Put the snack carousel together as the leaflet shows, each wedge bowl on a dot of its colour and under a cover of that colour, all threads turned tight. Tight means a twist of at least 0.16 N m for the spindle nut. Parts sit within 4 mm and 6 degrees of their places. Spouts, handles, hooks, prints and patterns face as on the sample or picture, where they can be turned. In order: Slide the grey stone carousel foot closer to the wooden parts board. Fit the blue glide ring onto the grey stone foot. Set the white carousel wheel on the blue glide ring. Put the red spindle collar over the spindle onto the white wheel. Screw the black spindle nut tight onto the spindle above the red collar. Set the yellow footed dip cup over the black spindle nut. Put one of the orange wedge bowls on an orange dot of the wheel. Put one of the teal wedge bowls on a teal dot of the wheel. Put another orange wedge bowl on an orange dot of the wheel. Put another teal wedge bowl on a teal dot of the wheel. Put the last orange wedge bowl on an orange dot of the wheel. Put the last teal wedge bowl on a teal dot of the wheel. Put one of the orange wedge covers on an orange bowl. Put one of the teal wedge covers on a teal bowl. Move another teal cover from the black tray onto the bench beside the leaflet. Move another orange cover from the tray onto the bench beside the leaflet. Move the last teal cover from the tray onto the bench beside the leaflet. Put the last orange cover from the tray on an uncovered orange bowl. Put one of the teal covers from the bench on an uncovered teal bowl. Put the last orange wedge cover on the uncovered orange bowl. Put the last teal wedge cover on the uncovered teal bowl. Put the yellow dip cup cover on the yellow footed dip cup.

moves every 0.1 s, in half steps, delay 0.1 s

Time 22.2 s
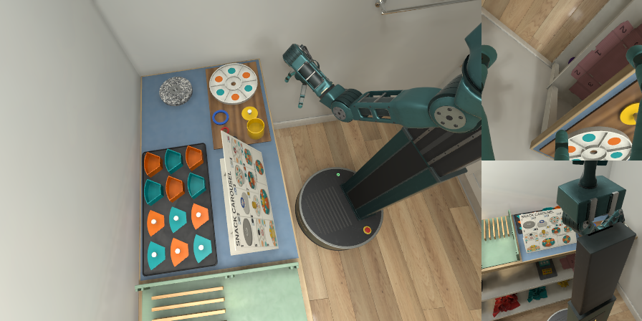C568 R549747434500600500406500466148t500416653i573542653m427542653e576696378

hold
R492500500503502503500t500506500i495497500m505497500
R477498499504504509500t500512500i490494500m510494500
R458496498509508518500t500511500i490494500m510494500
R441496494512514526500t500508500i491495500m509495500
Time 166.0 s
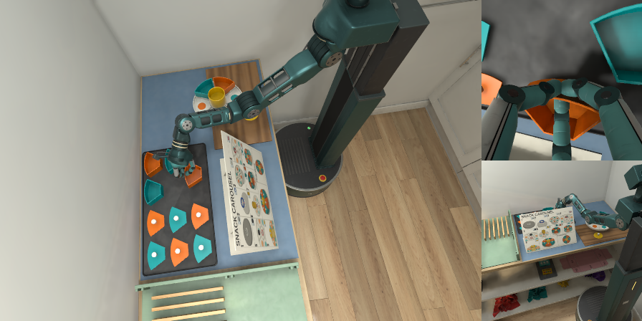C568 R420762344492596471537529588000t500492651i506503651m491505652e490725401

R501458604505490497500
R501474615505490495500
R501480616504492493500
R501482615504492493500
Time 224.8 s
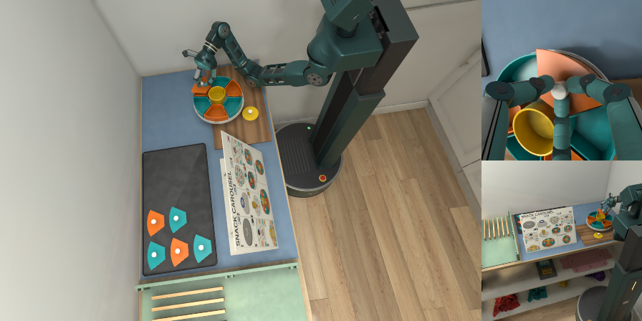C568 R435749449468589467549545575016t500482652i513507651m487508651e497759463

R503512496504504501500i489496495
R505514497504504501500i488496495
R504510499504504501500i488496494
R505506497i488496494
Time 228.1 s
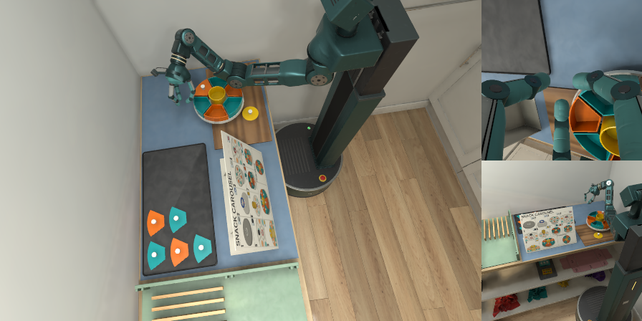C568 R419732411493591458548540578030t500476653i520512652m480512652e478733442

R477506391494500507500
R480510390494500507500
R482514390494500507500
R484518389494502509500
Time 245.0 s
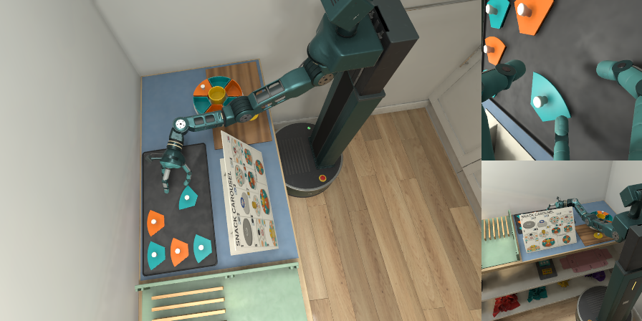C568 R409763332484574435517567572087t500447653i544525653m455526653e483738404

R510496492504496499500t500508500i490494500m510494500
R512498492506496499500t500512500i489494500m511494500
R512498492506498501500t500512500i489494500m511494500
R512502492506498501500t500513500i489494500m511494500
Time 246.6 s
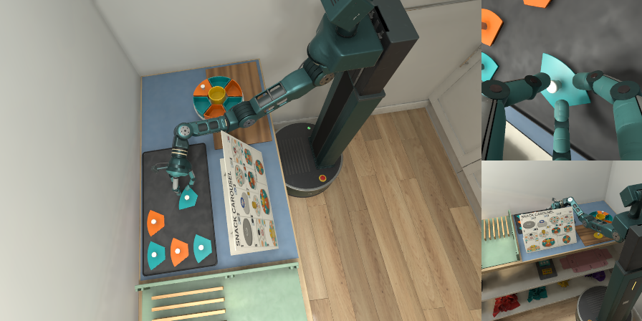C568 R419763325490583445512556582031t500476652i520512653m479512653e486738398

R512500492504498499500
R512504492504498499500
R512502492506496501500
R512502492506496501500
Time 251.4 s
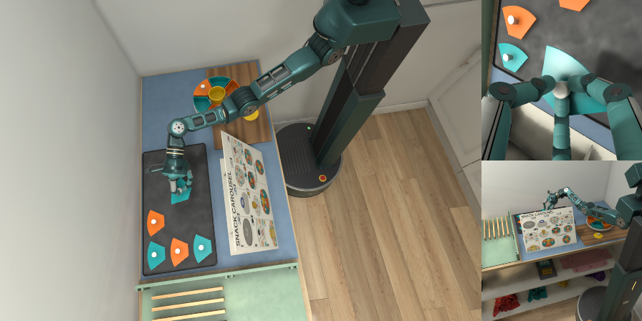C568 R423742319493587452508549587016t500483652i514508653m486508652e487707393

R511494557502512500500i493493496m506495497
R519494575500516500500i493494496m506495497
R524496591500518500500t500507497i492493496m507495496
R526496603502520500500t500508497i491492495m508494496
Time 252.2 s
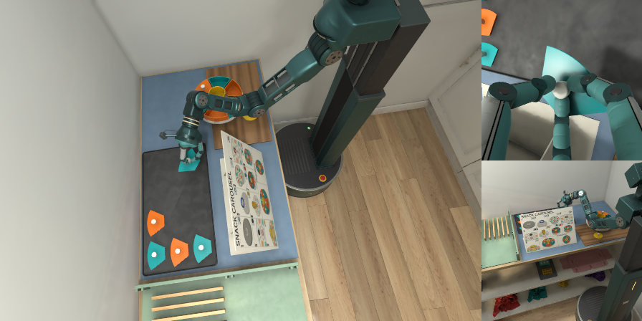C568 R431740352480588456529548583016t500483652i514508653m486508652e498737409

R526498613502528500500i490491494m509493495
R526496613502528500500i490491494m509493495
R526496613502530500500i490491494m509493495
R526496613502530500500i490491494m509493495
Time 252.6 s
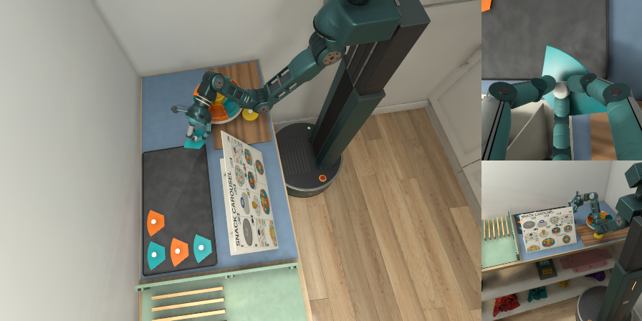C568 R436739376471588462544548576016t500483652i514508653m487508652e504746420

R526496613504532501500i490491494m509493495
R526496613504534501500i490491494m509493495
R526496613502536500500i490491494m509493495
R525498615502536500500i490491494m509493495
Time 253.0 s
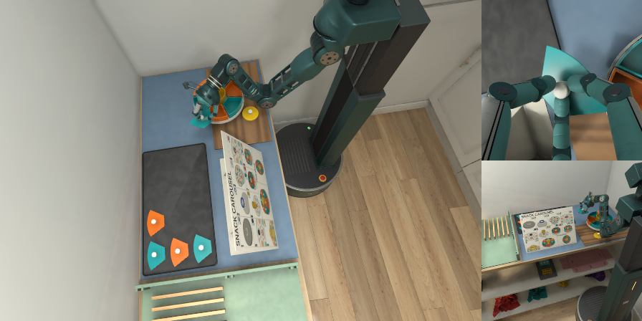C568 R442738400462588471560548564016t500483652i514508653m487508652e510751429

R526496613502536500500i490491494m509493495
R524496613502538500500i490491494m509493495
R526496611502538500500i490491494m509493495
R526496613502540500500i490491494m509493495
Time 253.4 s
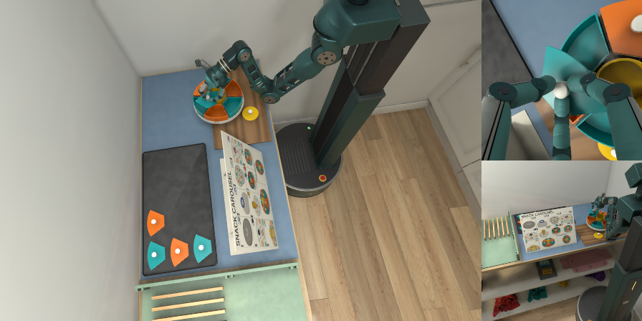C568 R447738424455587482574548547016t500483652i514508653m487508652e515755438

R524500611502540500500i490491494m509493495
R523508609502540500500i490491494m509493495
R520524592504534501500t500508496i491492495m507494496
R517544567504526501500t500509496i490491494m508494495
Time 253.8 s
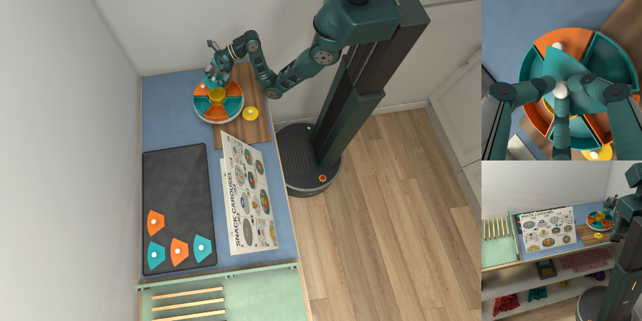C568 R452738448451587496584548524016t500483652i514508653m487508652e520756445

R510552539502516500500i490491494m509493495
R505544515t500507497i493493496m505495497
R502526502i493493496m505496497
R500510498i493493496m505495497
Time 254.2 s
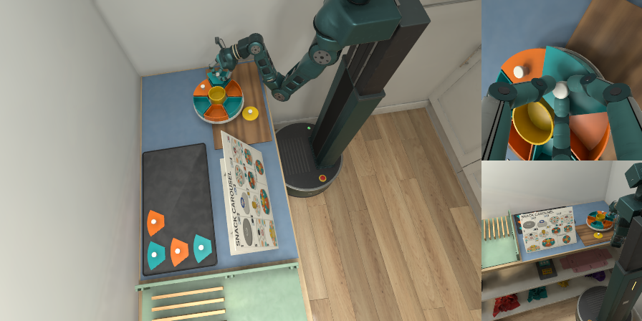C568 R455747458451587503586548513016t500483652i514508653m486508652e530761444

Ri493493496m506495497
Ri493493496m506495497
Ri493493496m506495497
R500504498502502500500i493493496m506495497
R500510498506502501500i493493496m506495497
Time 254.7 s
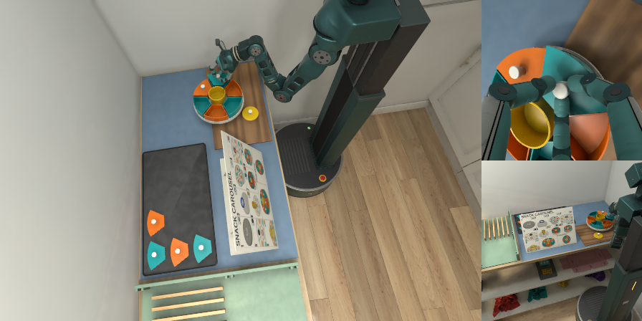C568 R455748458451587503586548514016t500483652i514508653m486508652e532762443

R498512498508502502500i493493496m506495497
R498510498508502502500i493493496m506495497
R499510494506502501500i493493496m506495497
R500506492i493493496m506495497
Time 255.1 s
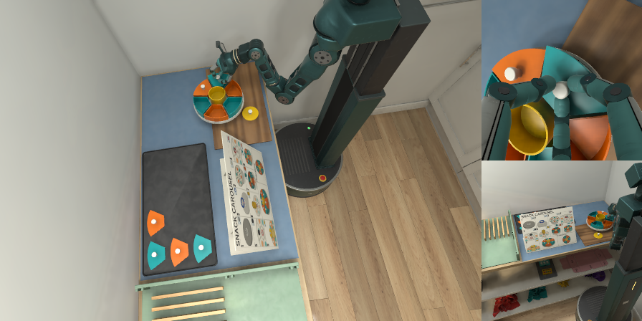C568 R454751457450586508586548514016t500483652i514508653m486508652e534763441

R500502492498500500500i493493496m505495497
R500502498494500499500i493493496m505495497
R502506502492500500500i493493496m505495497
R501508506487500502500i493493496m505495497
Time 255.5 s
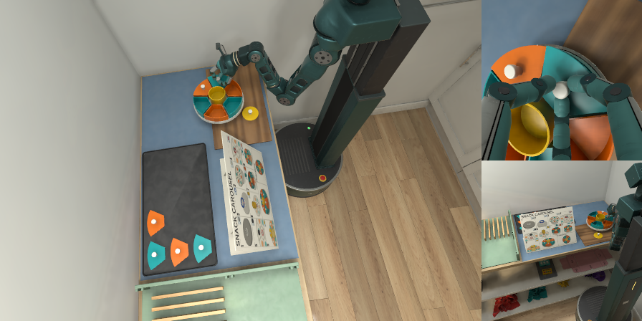C568 R454752456450586508586549514016t500483652i514508653m486508652e535763440

R501506504487500502500i493493495m505495497
R500502502i493493495m505495497
Ri493493496m505495497
Ri493493496m505495497
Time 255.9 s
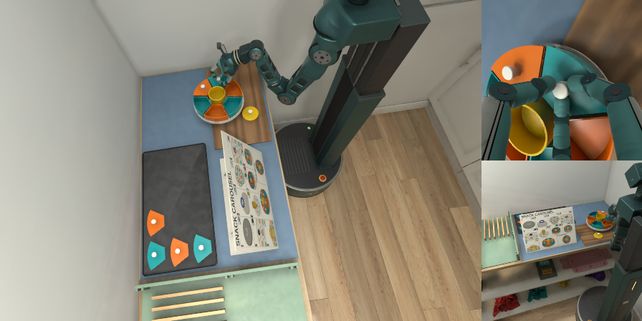C568 R454753457450586502586550510016t500483652i514508652m486508652e536764441

Ri493493496m505495497
R500500500t500504499i496496498m503498499
R500502500t500499500i499500500m500500501
Ri501500500m499500500
Rt500499500i501501500m498501500
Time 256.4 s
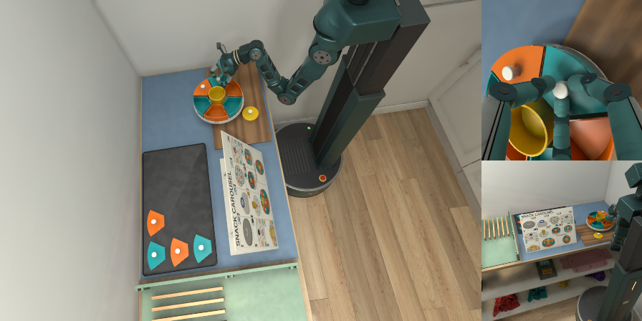C568 R454753457449586502586550510017t500483653i515509653m486508653e536764441

R500500500t500498499i502501499
R500498500t500497500i502501500m497502500
R504490501t500497500i503502500m495503500
R506478499i502501500
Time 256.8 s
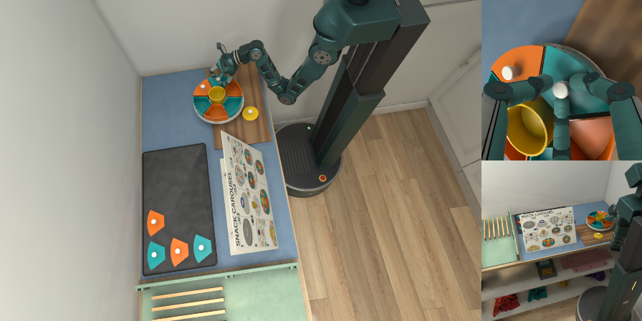C568 R454753457450586502586550510023t500479652i517510653m484509652e536764441

R502462488505502497500i502501500m498501500
R491448465515506495500
R484446440524512493500
R483460415528516493500
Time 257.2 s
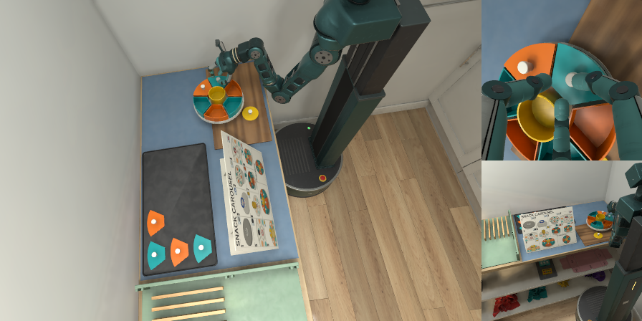C568 R454744453451587510587547511028t500478653i519511653m481511652e529761441

R496474401530518494500t500498500i501501500m499501500
R517482395529520496500
R541486400527520495500
R560488408525518497500
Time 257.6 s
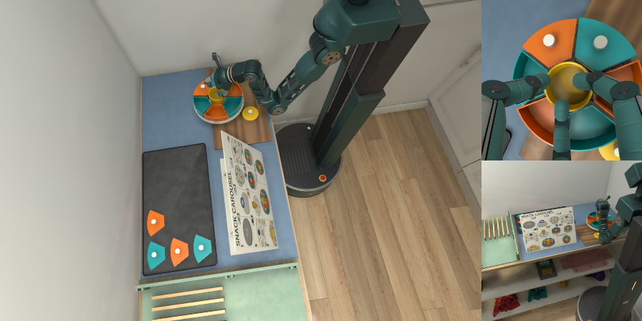C568 R455739433458584533590542509030t500476653i520512653m480512652e521758424

R574488419525516499500
R584490429525516499500
R583492443522516500500
R575496460518514502500
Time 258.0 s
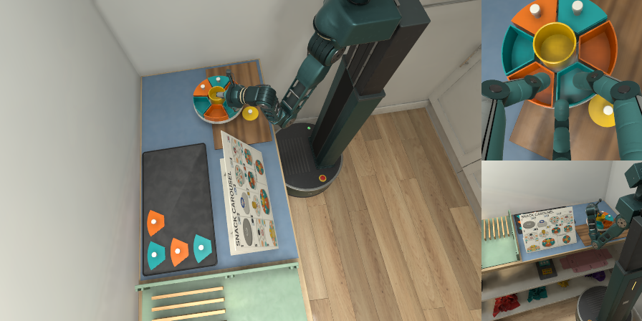C568 R471736417463577552591540505031t500476653i520512653m480512652e529758407

R558498475512510500500
R537502487508506500500
R520504494
R507502497502502500500
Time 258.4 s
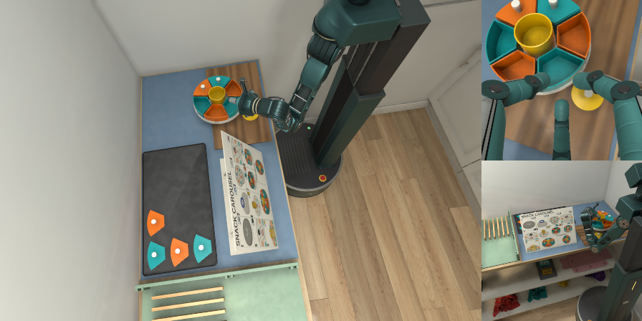C568 R482736412466572560591541503031t500476653i520512653m480512652e537760402

hold
hold
hold
B499500497
B498500490
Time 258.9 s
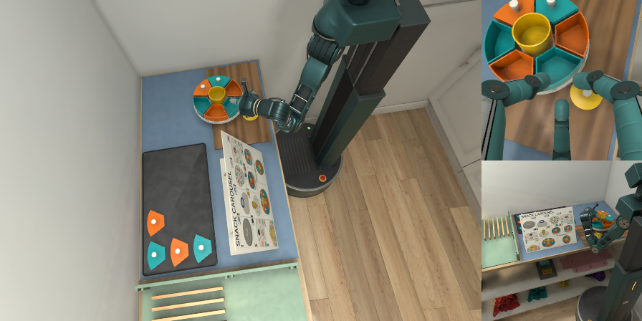C568 R482736412466572561591541503031t500476653i520512653m480512652e538760402

B496500482
B494500474
R502500502 B491500468
R502500502 B490500461
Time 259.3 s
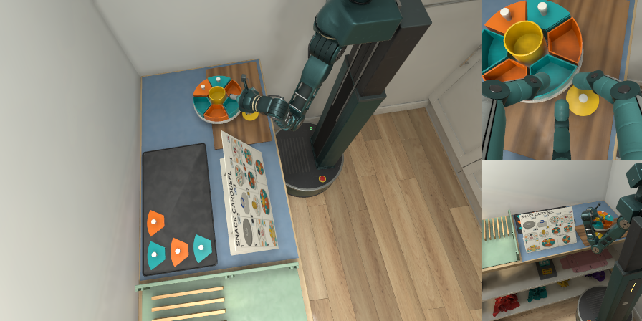C568 R483736418469572563591541498031t500476653i520512653m480512652e538760404

B488500454
B487501448
B485501442
R500500502 B484501437
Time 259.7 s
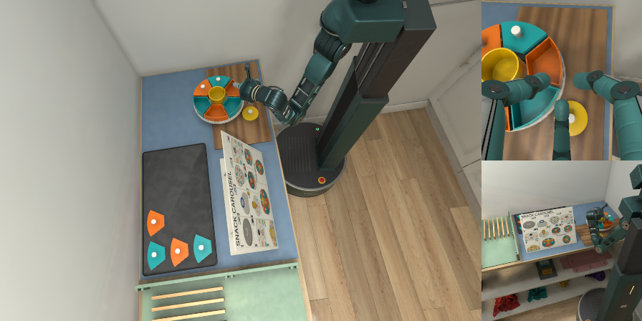C568 R487736432478572566590541485031t500476653i520512653m480512652e539760410

B483501433
B482501428
B480501424
B479502420
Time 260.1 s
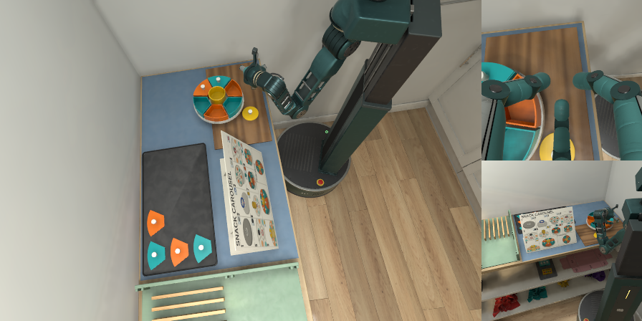C568 R496736451492572569585541468031t500476653i520512653m480512652e543760419

B479502417
B479502415
B478502415
R500500500 B477502413
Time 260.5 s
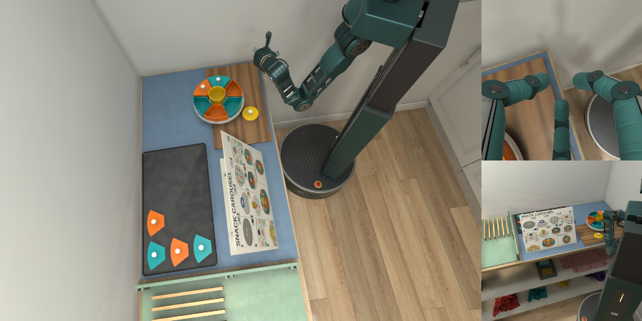C568 R512736471509572569575541448031t500476653i520512653m480512652e549760429

B478502413
B478502413
B478502413
B478502415
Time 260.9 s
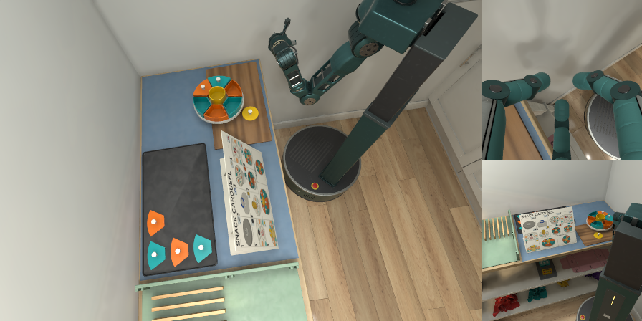C568 R533736488526572565559541431031t500476653i520512653m480512652e559760437

B479502417
B480502421
B480502423
B481502428
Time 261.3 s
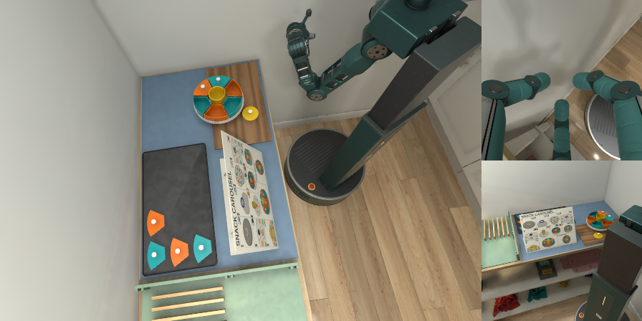C568 R556736498541572556541541418031t500476653i520512653m480512652e569760442

B482502432
B484502437
B486501442
B487501448
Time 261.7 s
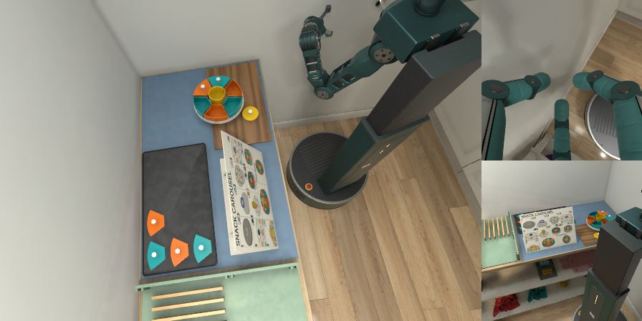C568 R577736501551572547524541412031t500476653i520512653m480512652e579760445

R497500501 B488501453
B490501459
B492501466
B493501473
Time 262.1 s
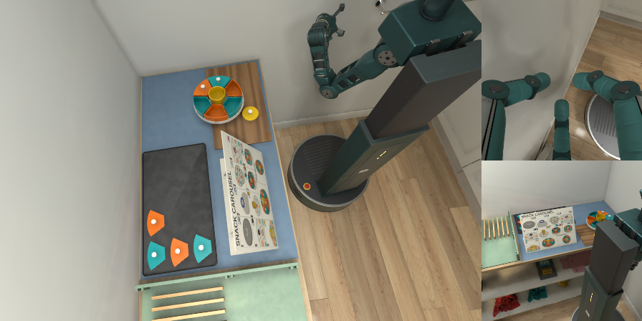C568 R590736502557572540512541410031t500476653i520512653m480512652e585760445

B495501480
R498500499 B497501488
B499501494
B496501498
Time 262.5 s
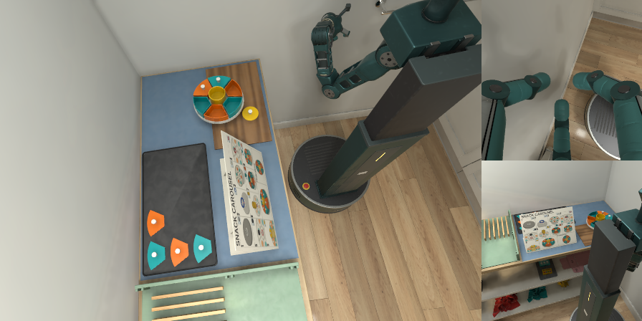C568 R595736501559572537508541409031t500476653i520512653m480512652e588760445

B490501499
B483501501
B476501503
B468501505
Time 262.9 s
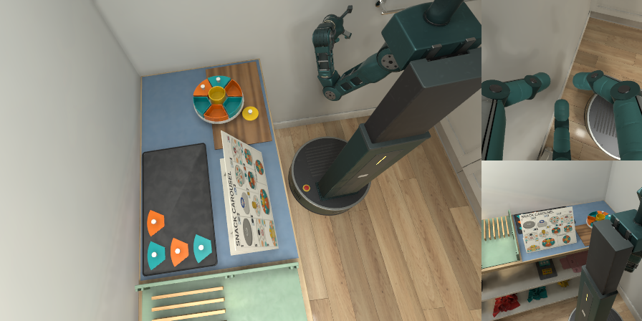C568 R597736497559572537507541409031t500476653i520512653m480512652e589760442

B461500506
B456500508
B450500507
B445499506
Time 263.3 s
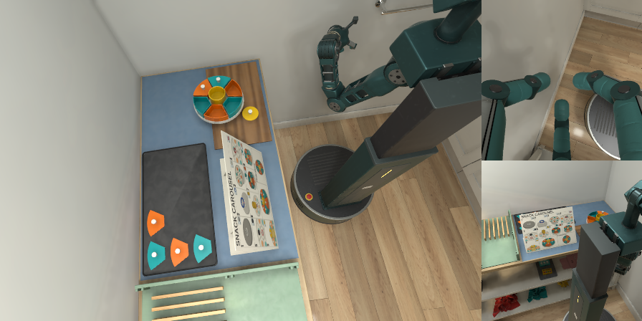C568 R601736481559572537507541409031t500476653i520512653m480512652e592760427

B439499506
B436499505
B432499503
B430499503
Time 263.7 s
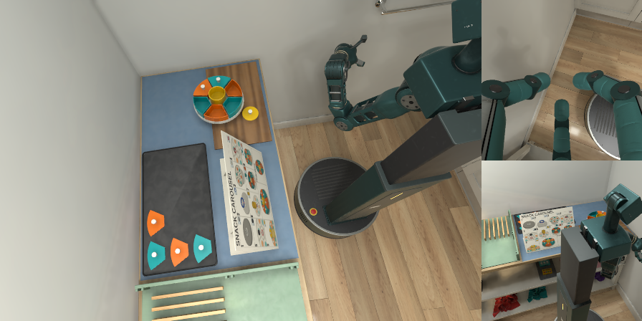C568 R605736455559572537507541409031t500476653i520512653m480512652e597760402

B427499503
B425499502
B424499501
B425499500
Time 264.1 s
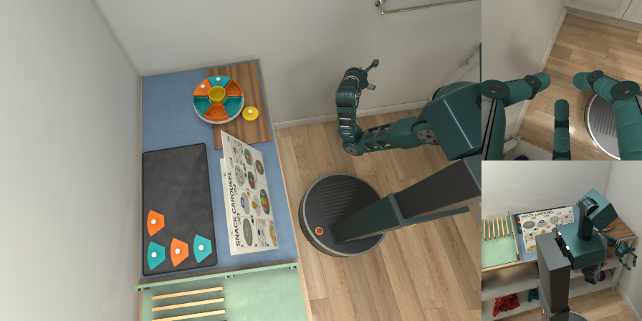C568 R611736425559572537508541409031t500476653i520512653m480512652e603760373

B425499500
B426499499
B429499498
B432499498
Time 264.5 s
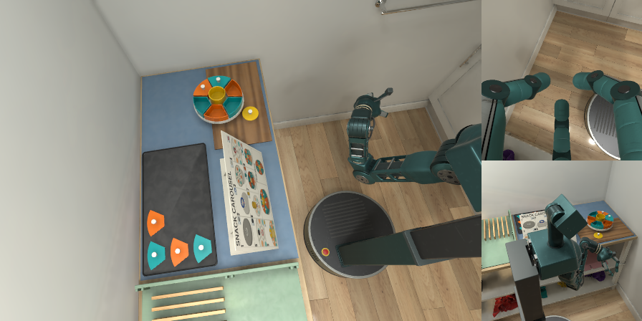C568 R617736394559572537508541409031t500476653i520512653m480512652e609760342

B435499498
B439499498
B444500497
B449500497
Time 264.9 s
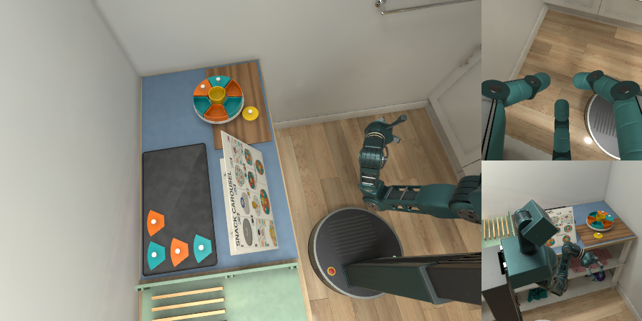C568 R622736368559572538508541409031t500476653i520512653m480512652e615760315

B454500499
B460499500
B468500500
B475500499
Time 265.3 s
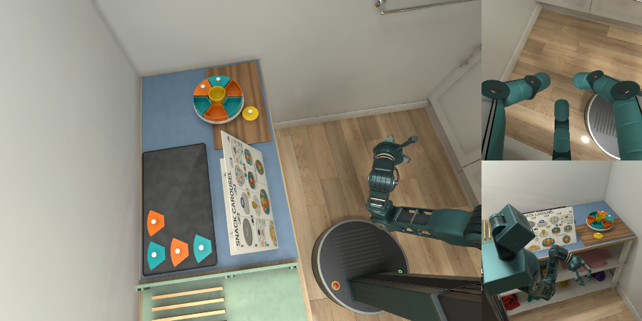C568 R626736349559572538508541409031t500476653i520512653m480512652e619760296

B481500499
B488500500
hold
B500500505
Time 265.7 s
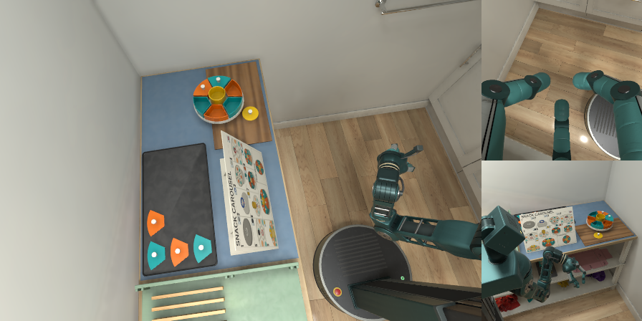C568 R628736343559572537507541409031t500476653i520512653m480512652e621760287

B501500512
B500500520
B500500526
R499498496 B500500533
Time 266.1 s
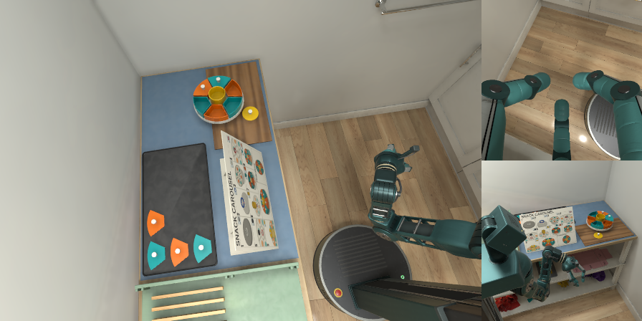C568 R624736343558572539511541409031t500476653i520512653m480512652e619760286

B500500540
R497500501 B500500546
B500500552
B500500557
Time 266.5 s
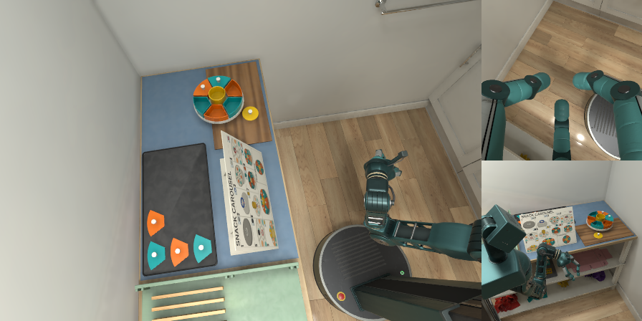C568 R613736338553572546521541411031t500476653i520512653m480512652e615760282

B500500563
B500500568
B500500572
B500500575
